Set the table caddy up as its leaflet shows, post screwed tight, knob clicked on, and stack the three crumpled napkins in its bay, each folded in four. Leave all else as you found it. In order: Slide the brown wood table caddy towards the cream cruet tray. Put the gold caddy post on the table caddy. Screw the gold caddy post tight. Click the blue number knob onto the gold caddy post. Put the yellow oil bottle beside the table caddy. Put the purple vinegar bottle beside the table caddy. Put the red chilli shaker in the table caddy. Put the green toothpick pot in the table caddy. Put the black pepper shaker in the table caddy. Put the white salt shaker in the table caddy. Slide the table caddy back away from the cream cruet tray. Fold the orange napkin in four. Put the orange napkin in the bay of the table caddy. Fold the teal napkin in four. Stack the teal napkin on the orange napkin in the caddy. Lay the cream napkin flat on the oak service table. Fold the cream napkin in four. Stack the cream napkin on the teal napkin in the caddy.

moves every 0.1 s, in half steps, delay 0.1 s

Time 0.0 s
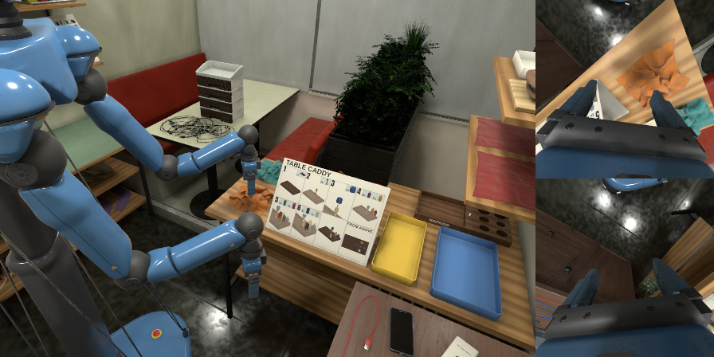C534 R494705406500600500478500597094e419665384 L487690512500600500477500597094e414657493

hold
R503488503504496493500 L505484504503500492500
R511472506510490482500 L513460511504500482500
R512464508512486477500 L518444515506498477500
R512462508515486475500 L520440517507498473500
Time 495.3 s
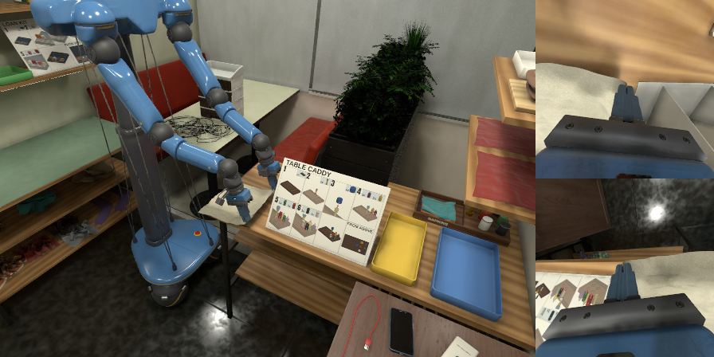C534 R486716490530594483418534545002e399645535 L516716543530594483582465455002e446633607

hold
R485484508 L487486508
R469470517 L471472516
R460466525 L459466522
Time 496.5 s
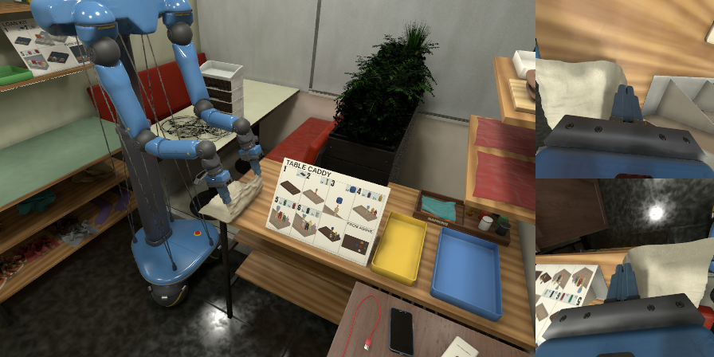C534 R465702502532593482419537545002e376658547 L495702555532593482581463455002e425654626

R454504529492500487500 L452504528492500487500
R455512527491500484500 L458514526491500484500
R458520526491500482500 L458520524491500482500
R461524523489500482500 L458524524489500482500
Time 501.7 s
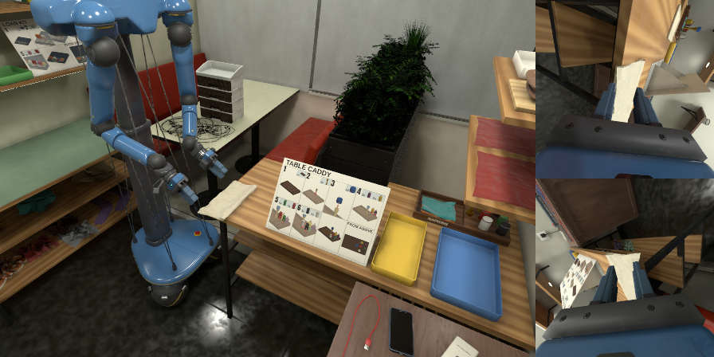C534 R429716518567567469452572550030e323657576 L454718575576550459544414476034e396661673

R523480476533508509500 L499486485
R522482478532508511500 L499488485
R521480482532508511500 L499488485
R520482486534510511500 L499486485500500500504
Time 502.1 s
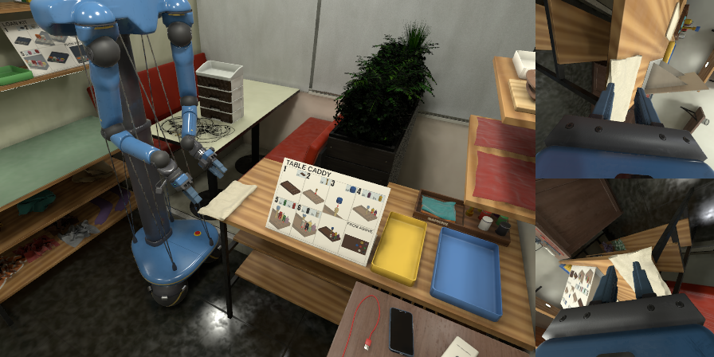C534 R434712513562576481451556566030e332660573 L453715572576550459544414476037e397662671

R520484492534510511500 L497486484
R520484498532508511520 L497486484
R520486503532510511500 L499486485501500503500
R520486504530514510500 L499486485501498503503
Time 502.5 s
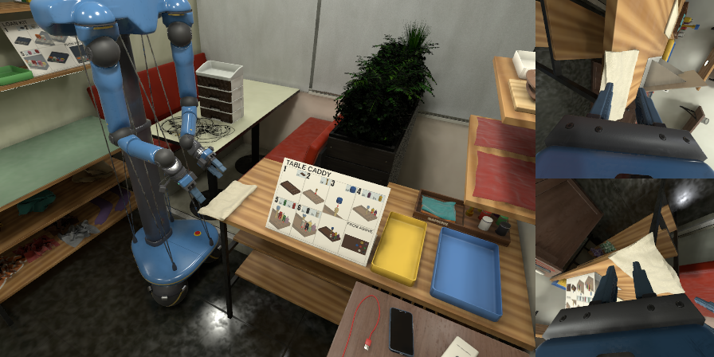C534 R439708512553585499453530583035e346663563 L453712568576551459545414476041e397662668

R520486509528516510500 L499486485
R522488510529518508500 L499486485
R522486510529518508500 L498488487
R522486510529518508500 L498488487500500500503
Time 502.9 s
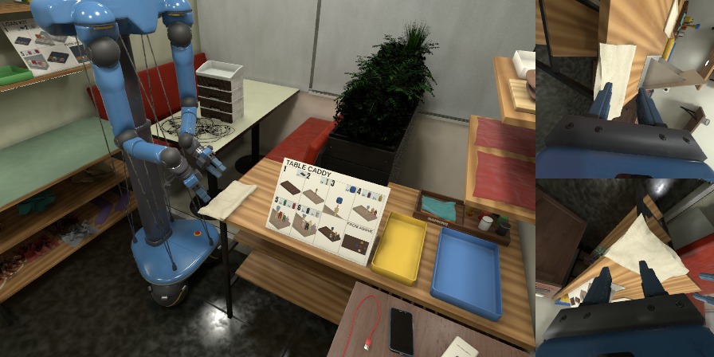C534 R443705514548587512464507593050e354663557 L453709565576552460546414476044e398663666

R524486510529518508500 L497486484
R526488511528518510500 L497486484
R526486511528518510500 L499486485
R526486511529518508500 L499486485500500500503
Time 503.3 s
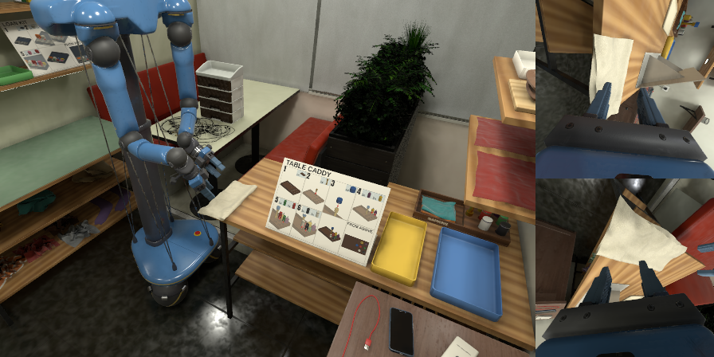C534 R448703516545587523476487596050e359662553 L452707562576552460546414476047e398663664

R528488511529518508500 L499486485
R530488512529518508500 L499486485502500501500
R530486510529518508500 L499486485501498503500
R530486510529520508500 L499486485499498502504
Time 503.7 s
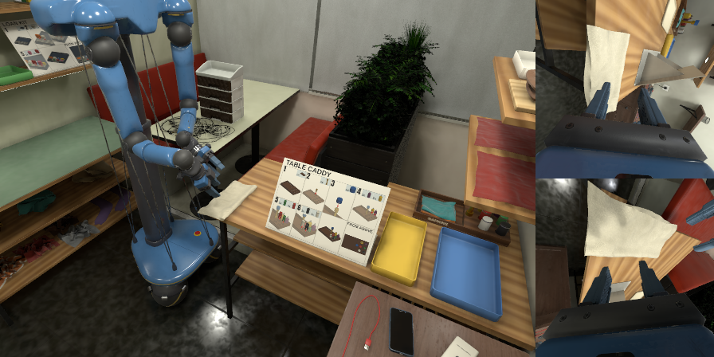C534 R455699519544582537493462592050e368660546 L452703558576553461547415476050e399663659

R532488511529520508500 L499488485
R534488511529518508500 L497486484
R534488511529518508500 L496486486
R534490511528518510500 L498486487500500500503
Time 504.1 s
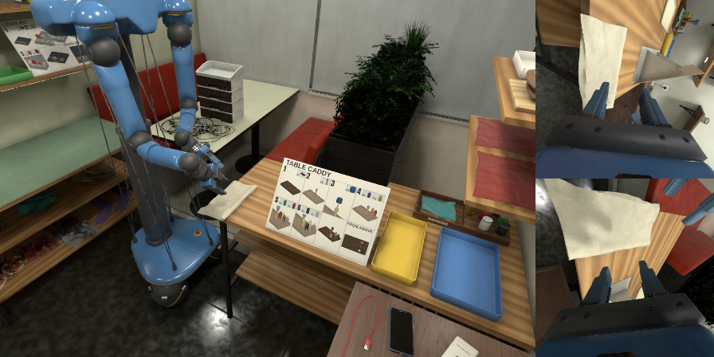C534 R462697521544576547507445583050e372659543 L452701555576553461547415476054e399663657

R534490511528518510500 L499486485
R537490510529518508500 L499486485502500501500
R537492510527520507500 L499488485
R539492511527520507500 L499488485499500502503
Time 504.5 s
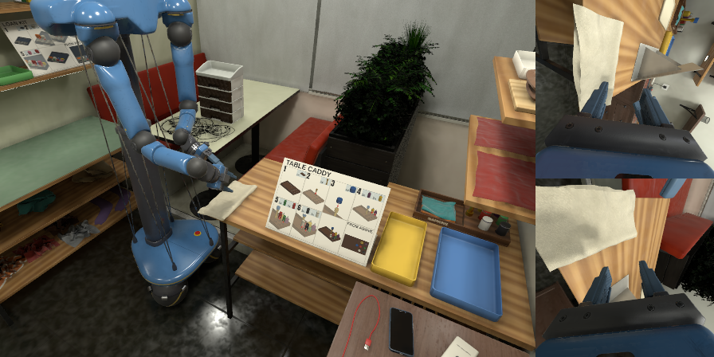C534 R470695523547568557523429567050e378656539 L451698551575553461547415475057e399663654

R539492511529518508500 L497486484
R539494511529518508500 L498486487
R527496507520514504500 L499490491
R511498504
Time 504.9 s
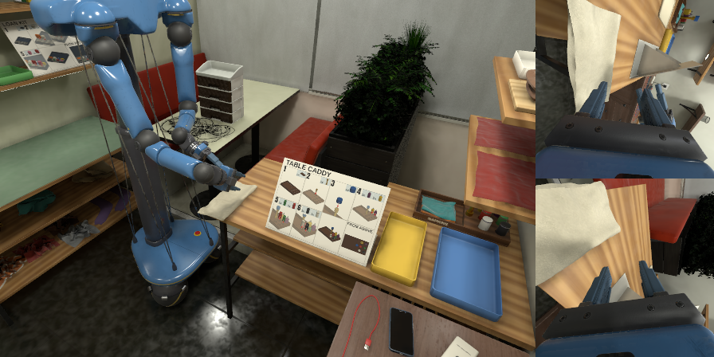C534 R478694526551558563535419546050e383653536 L451695548575554461548416476060e400663651

hold
R497500501500500500500
hold
L500500500 B499496500
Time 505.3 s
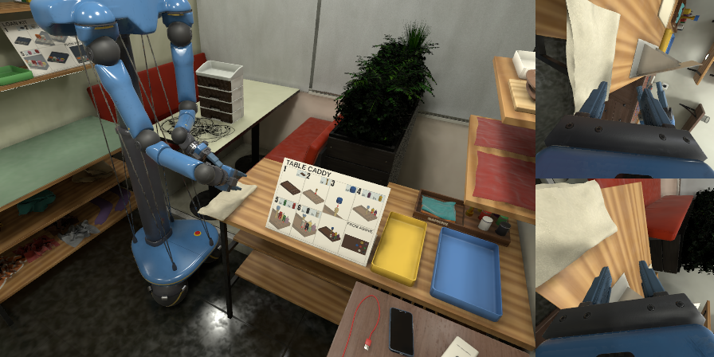C534 R479694526552557563536418544050e384653535 L451695548575553461548415476060e400663650

B497488498
B494477497
B491468496
B490462495
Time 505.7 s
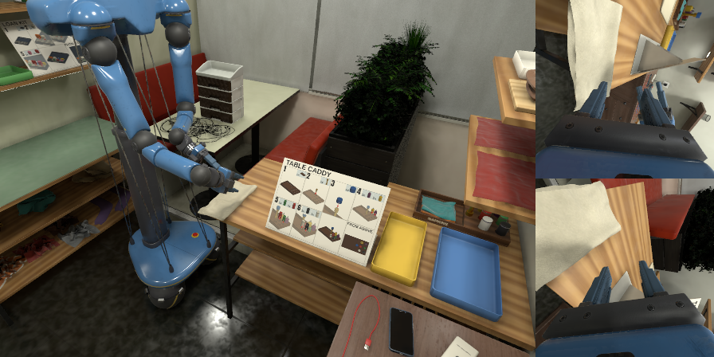C534 R475694521552558563537418545050e380653531 L447695543575554461548416476060e397663646

B489460494
R497498497 B489461494
L501500503500498500500 B490465495
L504500506 B493472497
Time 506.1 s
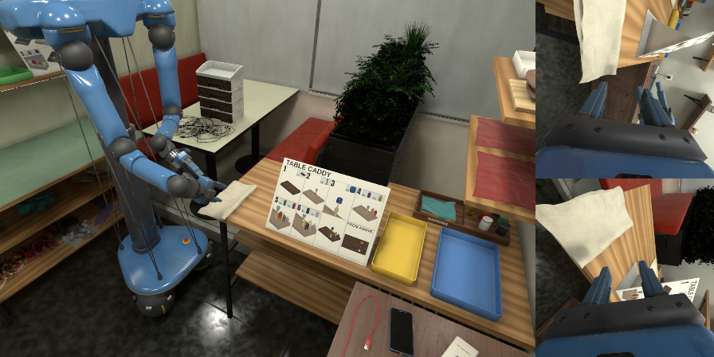C534 R457694502554557562537418543050e363653515 L430695525574553460547415474060e382663629

B495482498
B498492499
hold
hold
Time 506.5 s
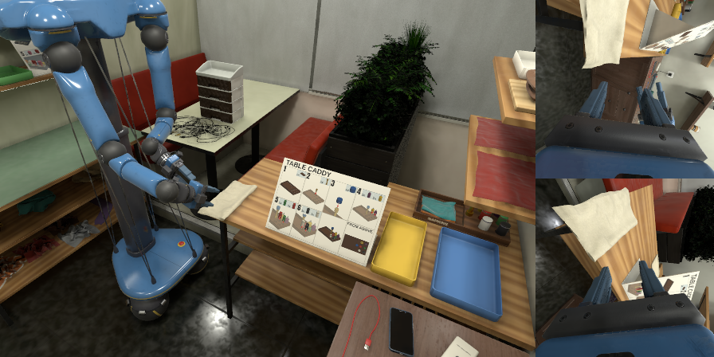C534 R454694498554557562537418543050e359653511 L426695521574553460547415474060e379663625

hold
hold
hold
hold
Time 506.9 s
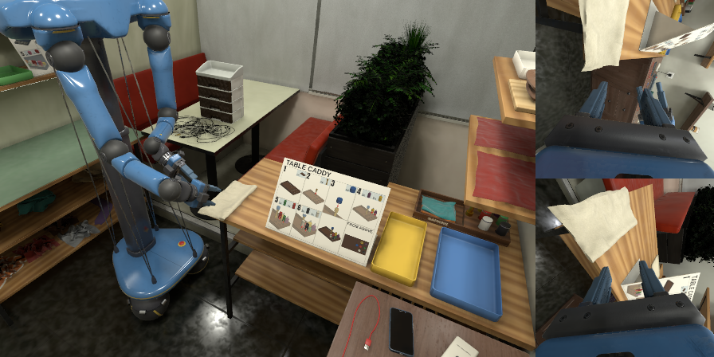C534 R455694499554557562537418544050e360653511 L427695522574554460547416475060e379663625

hold
hold
hold
hold
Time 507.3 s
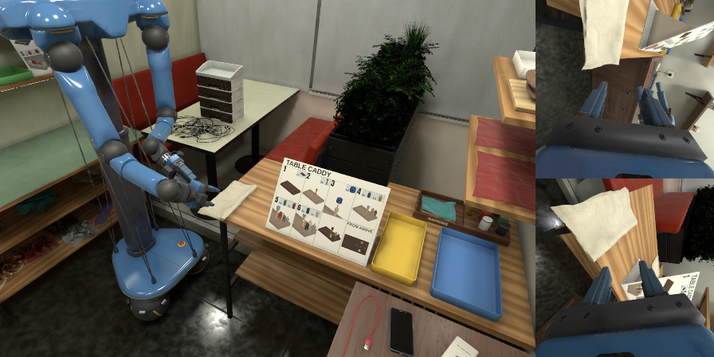C534 R454694499554557562537418543050e360653511 L427695521574553460547415475060e379663625

hold
hold
hold
hold
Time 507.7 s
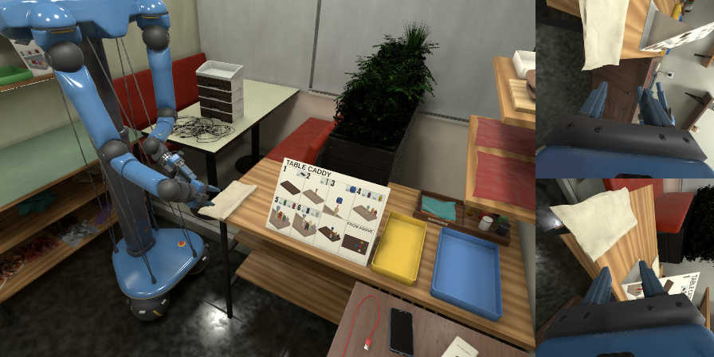C534 R454694499554557562537418543050e360653511 L427695521574553460547415475060e379663625

hold
hold
R500506500 L500506500
R500518500e500518500 L500518500e500518500
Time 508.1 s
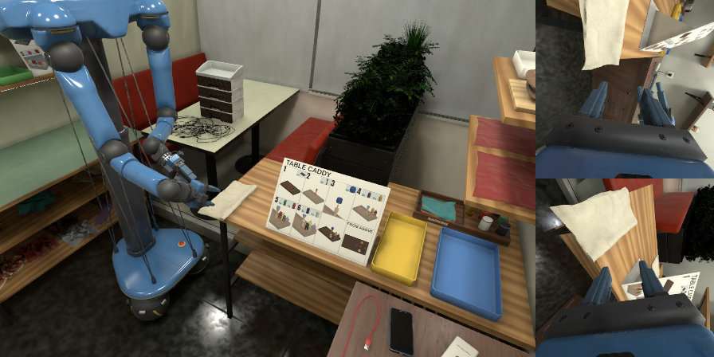C534 R454694499554557562537418543050e360653511 L427695521574553460547415475060e379663625

R500530500e500536500 L500530500e500536500
R500542500e500544500 L500542500e500544500
R500552500e500542500 L500552500e500542500
R500552500e500540500 L500550500e500542500
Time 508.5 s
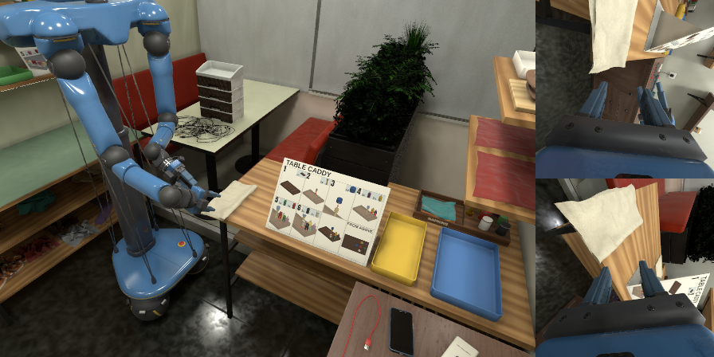C534 R454702499554557562537418543050e360659511 L427703521574553460547416475060e379669625

R500542500e500540500 L500542500e500540500
R500536500e500540500 L500538500e500540500
R500536500e500540500 L498536499e500540500
R500538500e500540500 L498538499e500540500
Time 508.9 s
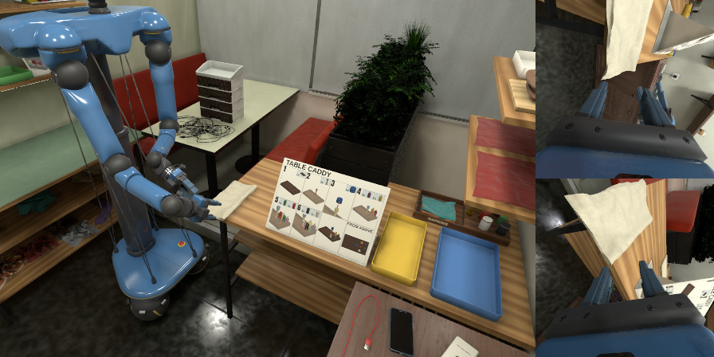C534 R454712499554557562537418543050e360668511 L427713521574553460547415475060e379678625

R500540500e500540500 L500540500e500540500
R500540500e499540502 L500540500e500540500
R500538500e499540502 L499538502e500540500
R499532502e497542501 L499532502e499540502
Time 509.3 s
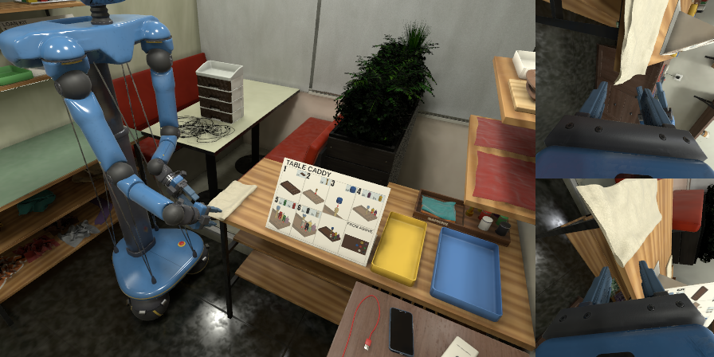C534 R455721499554557562537418543050e360677511 L427722521574553460547415475060e379687625

R497520501e497536501 L500520500e500534500
hold
hold
hold
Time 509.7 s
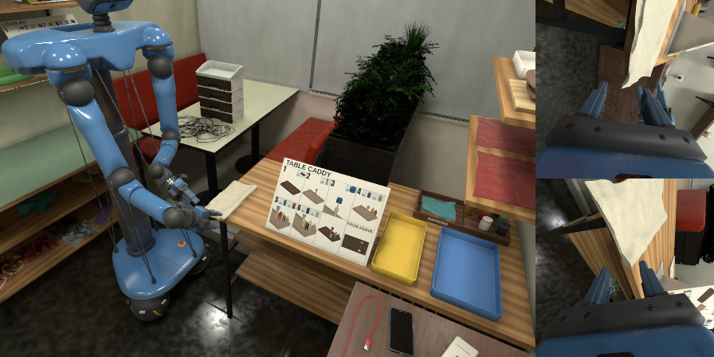C534 R454725499554557562537418543050e360684511 L427725521574553460547415475060e379694625

R500500500
hold
R502502501 L503504499499500497496
R504510506 L508510496497500495500
R507516511 L511516493496500492493
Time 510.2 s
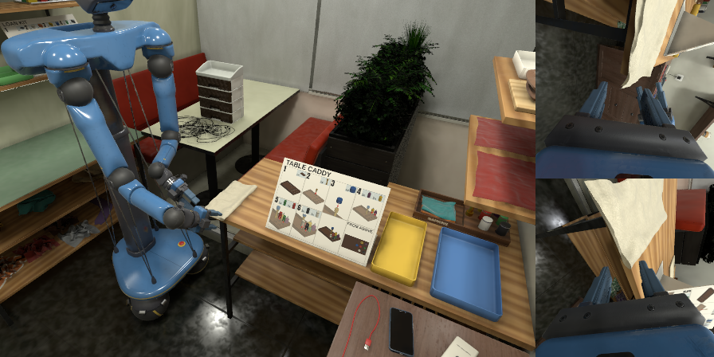C534 R454725499554557562537418543050e360684511 L427726521575553460546415475060e379694625

R508516513 L514516490494500492500
R510512514 L517512487494502492497
R511510516 L519508487496502492500
R511508518 L521506488497500495496
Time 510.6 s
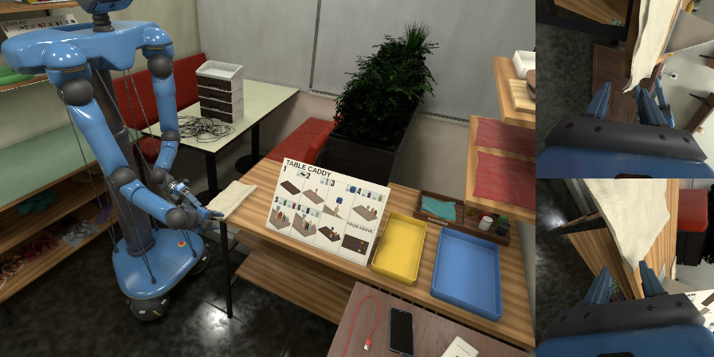C534 R456728502554557562537418543050e361684512 L430729519578547457541412478050e379694623

R511504518 L523502487497500495500
R509502516 L519500487497500495500
L508500494
R501500503
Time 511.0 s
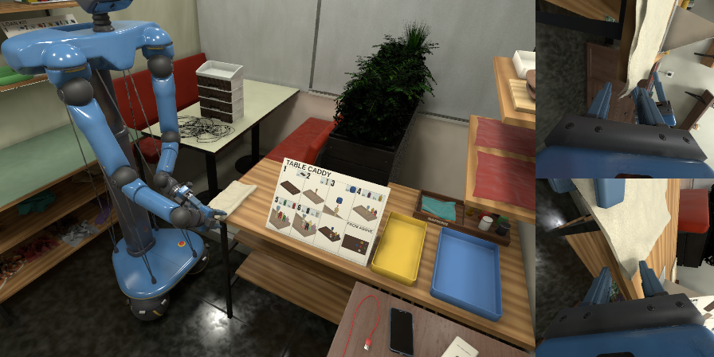C534 R459729505554557562537418543050e362684513 L435730516579543457537409479046e380693620

hold
hold
hold
R499498502500500500470 L503496499500500500474
R501496504500500500460 L505494497500500500460
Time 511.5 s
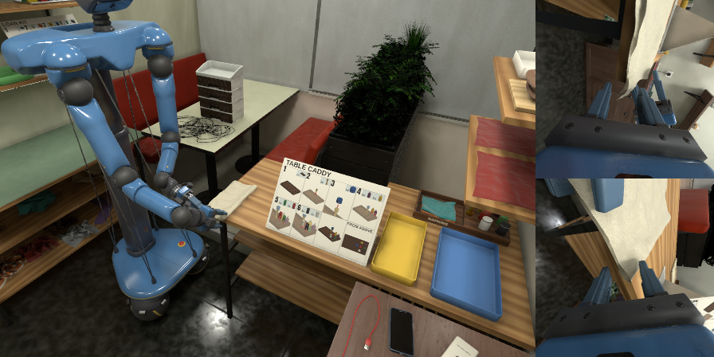C534 R459729506554557562537418543050e362684513 L435730516579542457537409480046e380693620

R502496507500500500460 L503494497500500500460
R503496505500500500460 L503496499500500500460
R501496503500500500460 L502496501500500500460
R500498500500500500469
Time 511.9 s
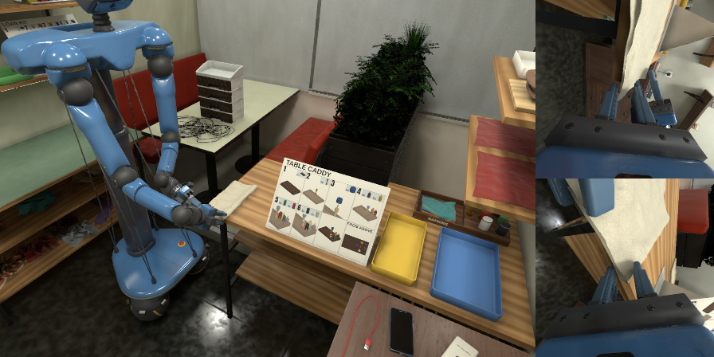C534 R459728507554557562537418543024e361684514 L436729516579542457537409480019e380693620

hold
hold
hold
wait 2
R499486502495498503500 L499490502487494506500
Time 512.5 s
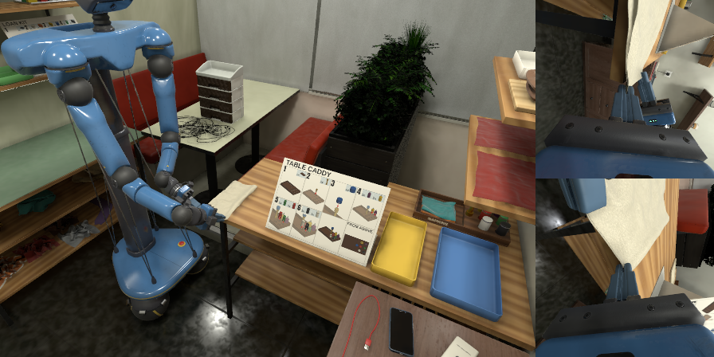C534 R459728507554557562537418543002e361684514 L436728516580542456537409480002e380693620

R501474503492496506500 L501476504475488511500
R503472505489496507500 L501470504471488511500
R503472505487498506500 L502472507472488509500
R504474508485498506500 L504474508473486510500
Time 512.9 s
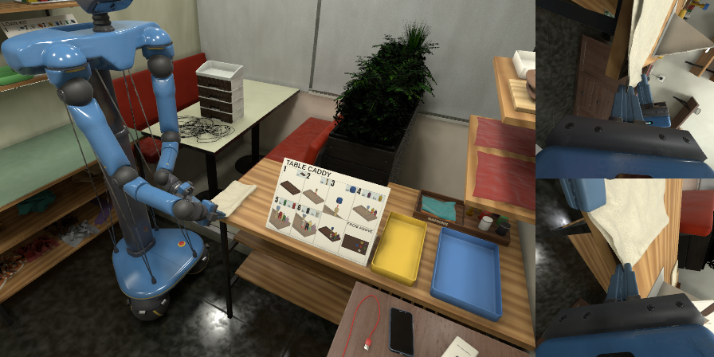C534 R459724507550562560539422549002e362684514 L436724516580540455543410496002e380693621

R507476511485498506500 L504476508471486511500
R509476511487498506500 L503480509471488511500
R509476511487498506500 L503480509471488511500
R508478513485498506500 L505482510471488511500
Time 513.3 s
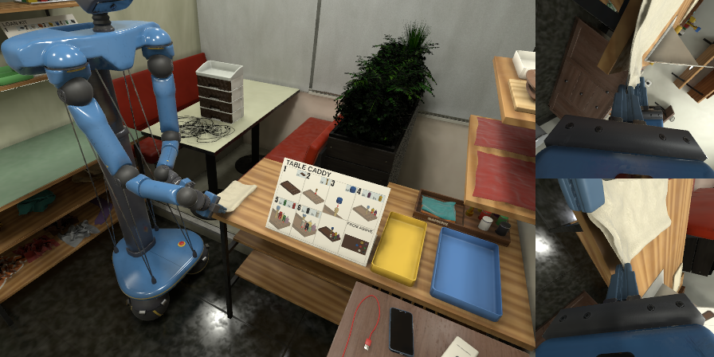C534 R461719509546571553542429557002e363684516 L437719518581537455549415520002e379694623

R509480511483498507500 L504482512471488511500
R507480511483498507500 L504482514473488512500
R507480511484498505500 L504480512473488512500
R509482511484498505500 L504482512471490511500
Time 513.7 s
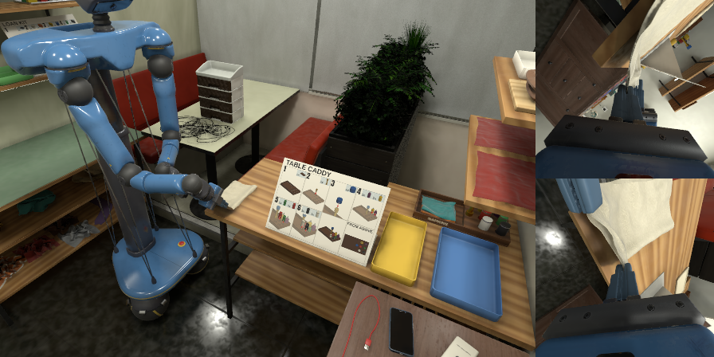C534 R462715512541579545544439566002e366683518 L439715520582534455553427542002e379694626

R509482511482498504500 L504482514471490511500
R508482509482500504500 L505482516470490513500
R509484510484500503500 L505480516470490513500
R509484511484498503500 L505482516470490513500
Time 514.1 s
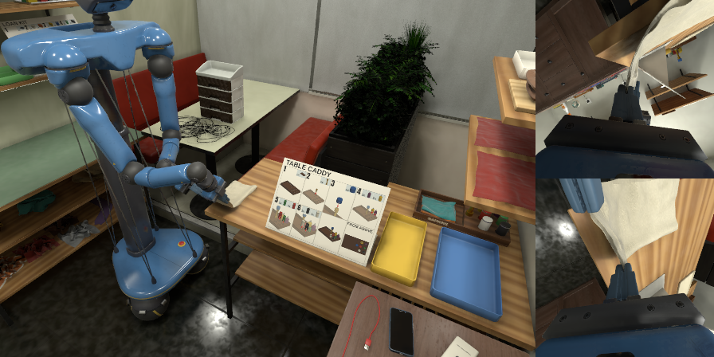C534 R463711515538586535546450574002e369682521 L440710523583531454555443561002e379694629

R508486509482498504500 L507482517472490514500
R508486509482498504500 L507482517473490512500
R509488511484498505500 L507482517471490511500
R509490511484498505500 L508482520470490513500
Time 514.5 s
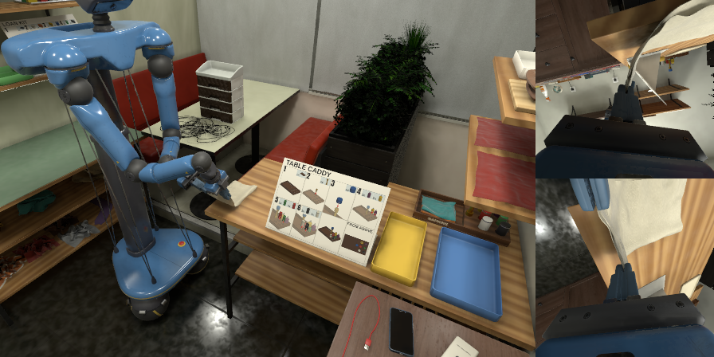C534 R464708517534591524546461580002e372681523 L442706526584528453554464576002e378694632

R508490509484498505500 L508482520473492512500
R504492506 L504488512483496507500
R501498503496500501500 L501496504495498503500
hold
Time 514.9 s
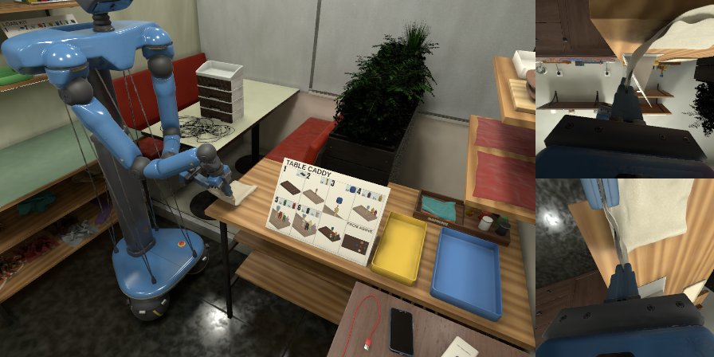C534 R466706519531594515546472584002e375679526 L444703530584526453552484584002e378694635

hold
R501500498
B500503500
B500513500
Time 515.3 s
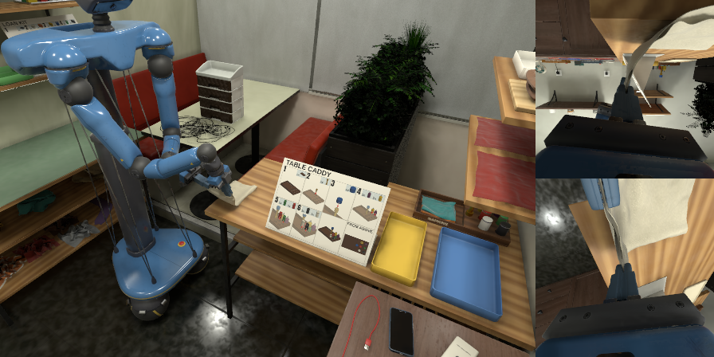C534 R466706519530594515546472584002e375679526 L444703530585526453551483584002e378694635

B500527500
B500540500
B500547500
B500548500
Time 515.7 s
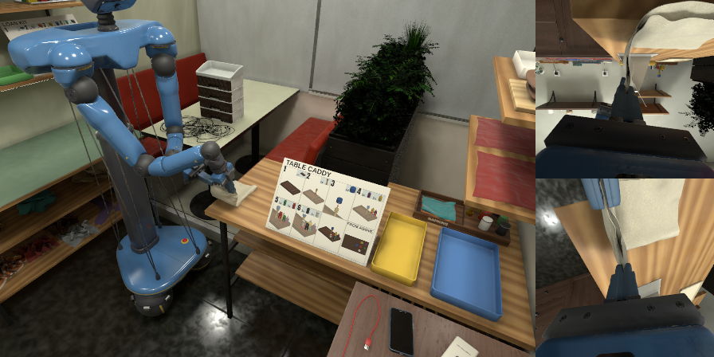C534 R472706529531594515546471584002e383679540 L450703540585526454551483584002e385694649

B500543500
B500534500
B500521500
hold
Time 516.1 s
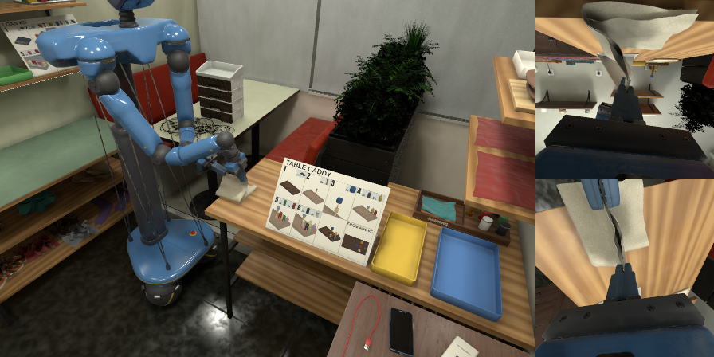C534 R481706546530594514546473584002e389679552 L459703557584526453552484584002e392694661

hold
hold
hold
hold
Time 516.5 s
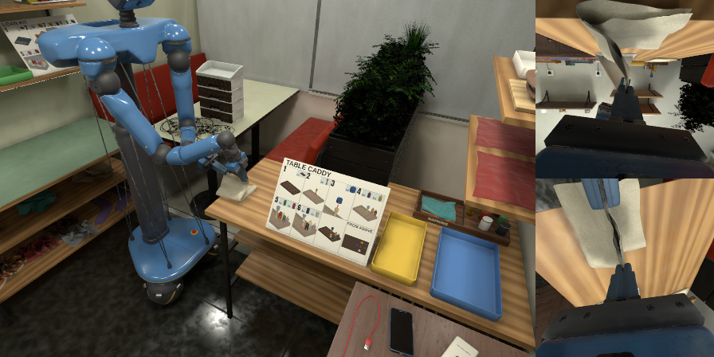C534 R481706546530594515546472584002e390679553 L459703557585526453551483584002e393694662

hold
hold
hold
hold
